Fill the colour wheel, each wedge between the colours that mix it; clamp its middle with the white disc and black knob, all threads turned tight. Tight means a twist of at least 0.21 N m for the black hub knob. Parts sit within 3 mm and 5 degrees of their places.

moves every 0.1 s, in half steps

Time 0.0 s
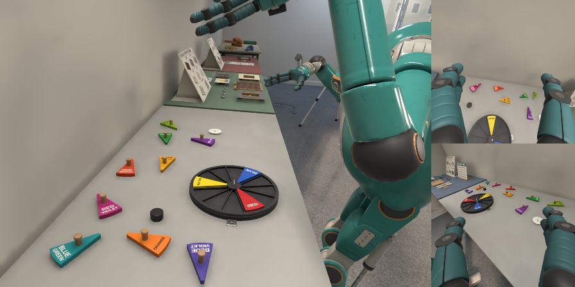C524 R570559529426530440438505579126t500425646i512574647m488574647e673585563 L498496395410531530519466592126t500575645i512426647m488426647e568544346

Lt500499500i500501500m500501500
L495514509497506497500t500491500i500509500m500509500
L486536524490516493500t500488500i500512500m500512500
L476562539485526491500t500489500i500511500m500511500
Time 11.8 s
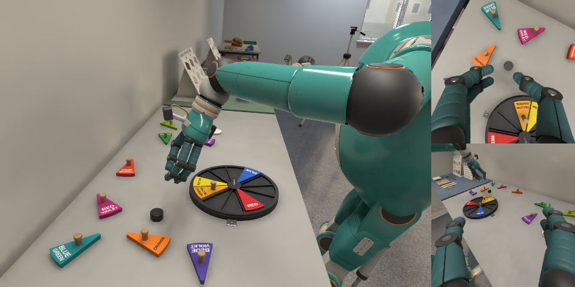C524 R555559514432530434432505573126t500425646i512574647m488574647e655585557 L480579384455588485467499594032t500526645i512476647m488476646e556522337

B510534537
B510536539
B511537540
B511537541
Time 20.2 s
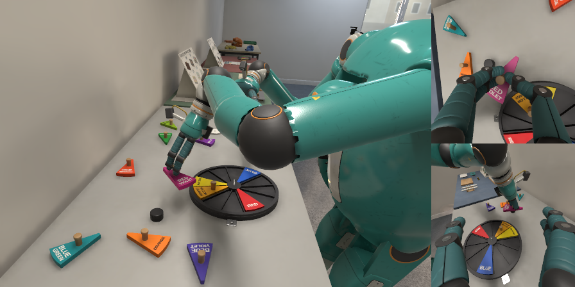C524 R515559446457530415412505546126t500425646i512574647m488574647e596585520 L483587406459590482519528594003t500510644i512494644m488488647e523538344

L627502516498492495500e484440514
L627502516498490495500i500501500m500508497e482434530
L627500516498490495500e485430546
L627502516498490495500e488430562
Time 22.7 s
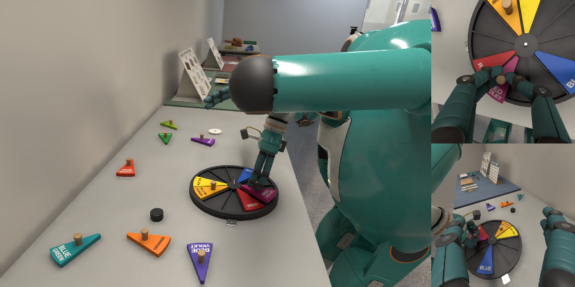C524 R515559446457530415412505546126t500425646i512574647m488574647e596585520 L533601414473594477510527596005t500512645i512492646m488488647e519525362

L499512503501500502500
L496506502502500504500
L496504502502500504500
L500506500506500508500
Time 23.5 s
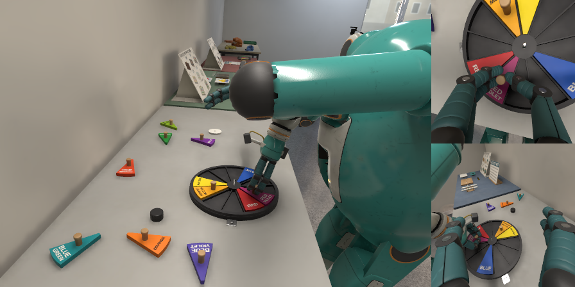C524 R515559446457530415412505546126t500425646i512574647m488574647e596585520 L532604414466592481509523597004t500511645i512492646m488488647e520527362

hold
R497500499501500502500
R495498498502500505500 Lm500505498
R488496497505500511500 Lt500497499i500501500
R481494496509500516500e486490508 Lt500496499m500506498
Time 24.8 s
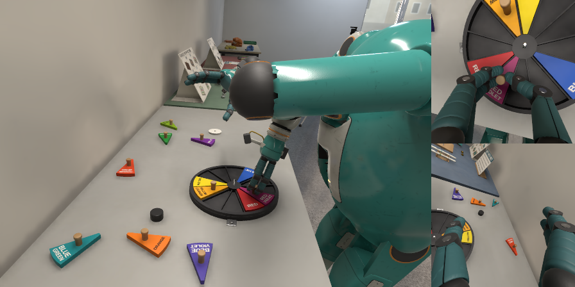C524 R498552442441526424430437533126t500425646i512574647m488574647e583575526 L532604414466592481509523597004t500511645i512492646m488487647e520527362

R453464488542496571500e462458519 Lt500497499i500501499m500506498
R455462487547494576500e463456521 Li500501500
R457456486552494582500e462450519
R460450485557494589500e462444519 Lt500497499i500501500
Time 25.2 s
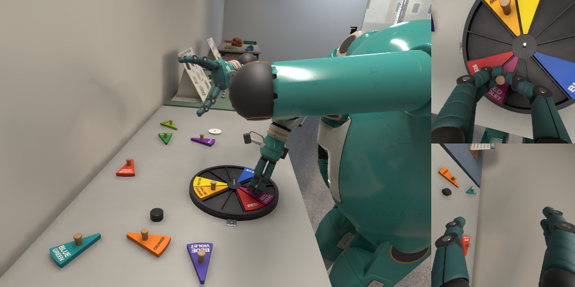C524 R489545440433517428469405506126t500425646i512574647m488574647e574565530 L532604414467592481509523597004t500511645i512493645m488488647e519527362

R465446485561494593500e463438521
R471446484566494600500e465434520 Lt500498499i500499500m500505498
R477444484571494606500e469432518 L500500500
R486448484572492608500
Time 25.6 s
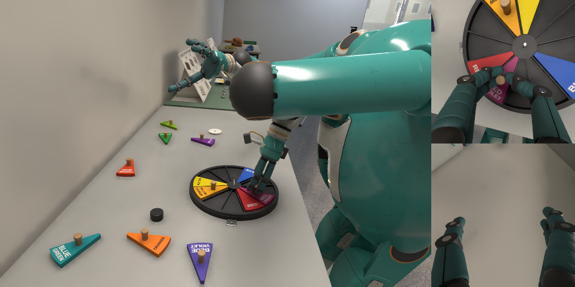C524 R481531436430498428548424456126t500425646i512574647m488574647e567551534 L532604414466592481509523597004t500511645i512493646m488488647e520527362

R494460487568492603500
R501476488564490594500
R506488489560490585500
R509502490556488578500
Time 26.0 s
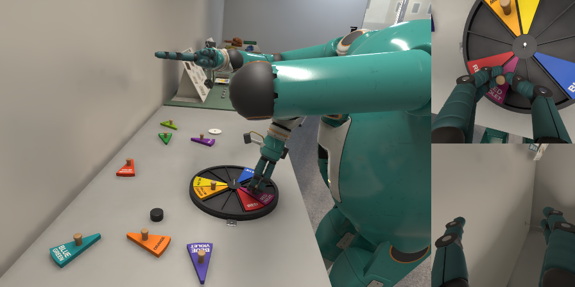C524 R481525433442488419581502442126t500425646i512574647m488574647e563540537 L532604414466592481509523597004t500511645i512492646m488488647e520527362

R508520494557486569500e492464506
R506534499556484563500e493468505
R504548505558482557500e495470502
R502558510561482554500e495470502
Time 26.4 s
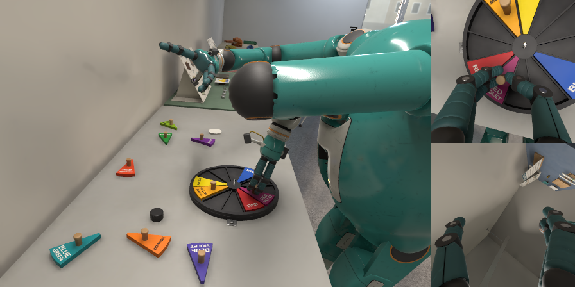C524 R483531432455497411574555461126t500425646i512574647m488574647e562533538 L532604414466592481509523597004t500511645i512492646m488488647e520527362

R498572521562482547500e495472502
R493582534564482542500e495474502
R488584547567482538500e496472502
R484586562570484535500e496470502
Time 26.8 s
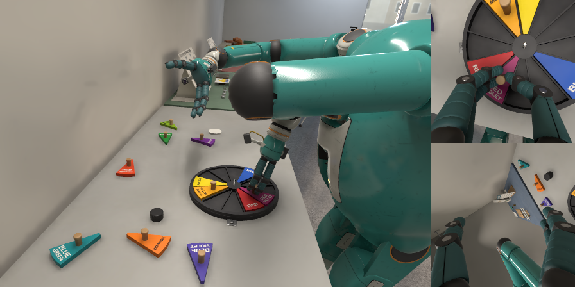C524 R482550439465530411547587511126t500425646i512574647m488574647e561528538 L532604414467592481509523597004t500511645i512492646m488488647e519527362

R479586575570484530500e498472501
R475582587570486526500e498474501
R473574602571488521500e498474501
R471566611569490518500e498476501
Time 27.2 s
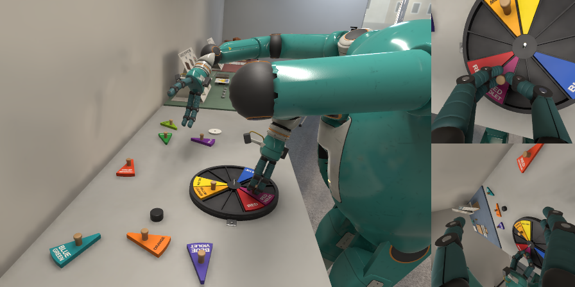C524 R478566455465561429528579554126t500425646i512574647m488574647e561522539 L532604414466592481509523597004t500511645i512492646m488488647e520527362

R470554620568492516500e498476501
R472542624567494512500e500476500
R474530625563498509500e500480500
R477518626560500506500e501482502
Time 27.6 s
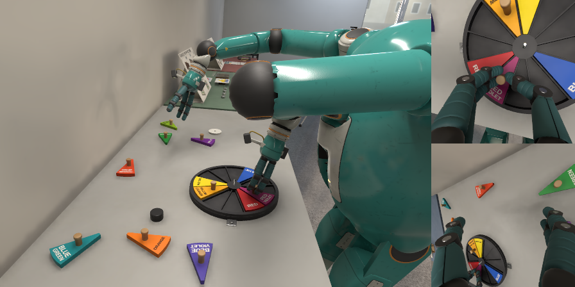C524 R471578486460586468516541590126t500425646i512574647m488574647e561518539 L532604414466592481509523597004t500511645i512492646m488488647e520527362

R480508623555500506500
R484500617552502503500
R486488607547504503500 Li500501500m500506498
R491486598545504502500 Lt500498500m500505498
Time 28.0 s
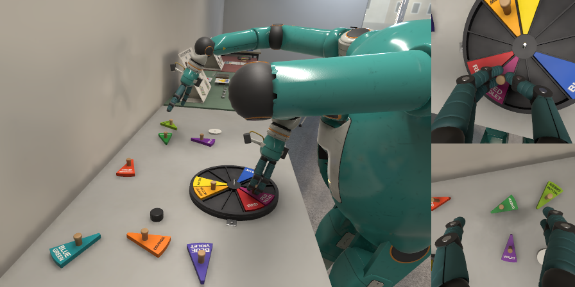C524 R467579513457590503516504599126t500425646i512574647m488574647e561514539 L532604414466592481509523597004t500511645i512492646m488488647e519527362

R493484588539504500500
R495482579533506501500
R497480567529506500500e503498501 Li500499500
R499482557524504500500
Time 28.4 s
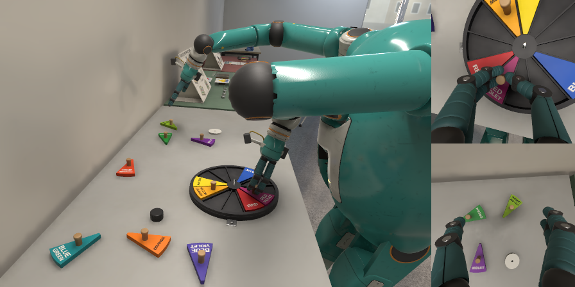C524 R466575529457586525519481596126t500425646i512574647m488574647e561512539 L532604414466592481509523597004t500511645i512493646m488488647e519527362

R499486542520502500500
R500486530515502500500
R500492520509502500500
R500496511504502500500
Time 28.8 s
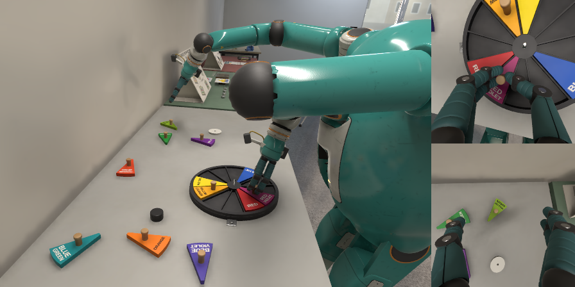C524 R466571539457582538521468593126t500425646i512574647m488574647e561511539 L532604414466592481509523597004t500511645i512492646m488488647e519527362

hold
hold
hold
R497506499t500508500i500492500m500492500 Lt500499500m500503499
R494512501500498500500t500512500i500488500m500488500 Lt500499500m500501500
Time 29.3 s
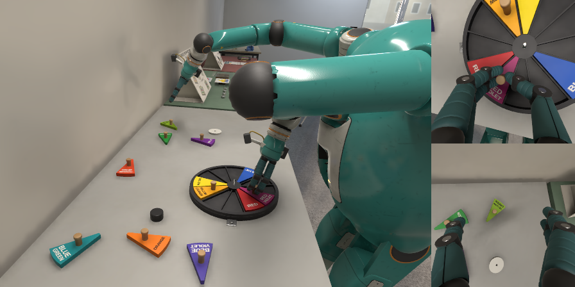C524 R466571539458582539521467592126t500425646i512574647m488574647e561511539 L532604414466592481509523597004t500511645i512492646m488488647e519527362

R491520504500496500500t500511500i500489500m500489500 Lt500502500i500498500m500498500
R490524502500496500500t500509499i500490499m500490499 Lt500503500i500497500m500497500
R488530503500494500500t500507500i500489500m500489500 Lt500505500i500495500m500496500
R486534504501494502500t500506500i500489500m500489500 Lt500510500i500490500m500492499
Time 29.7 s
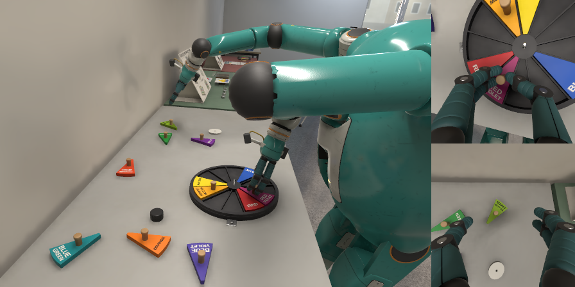C524 R464577540456582537518467593100t500440646i512557647m488557647e560514538 L532604414466592481509523597008t500513645i512490646m488485647e519527362

R485538505500494500500t500506500i500488500m500488500 Lt500515501i500487501m500491500
R483540505500494500500t500507500i500489500m500489500 L500498500t500516501
R483540505498492501500t500507500i500489500m500489500 L500482500t500511501i500493501m500496500
R485540505498492501500t500508500i500488500m500488500 L498460501t500502500
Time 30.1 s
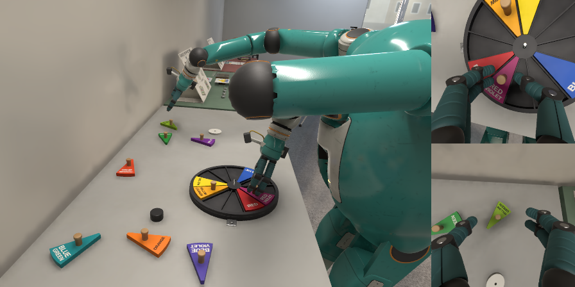C524 R461584541455582536514467593082t500446646i512546647m488546647e558519537 L532603414467592481509523597032t500527646i512479646m488477647e519526361

R487536506501494502500t500508500i500488500m500488500 L492434497503502501500t500497500i500498500
R487530506501496502500t500509500i500488500m500488500 L482420488503504503500
R488526503500496500500t500509500i500490500m500490500 L453434468506506504500
R490522502500496500500t500509500i500495500m500495500 L424462451508506503500
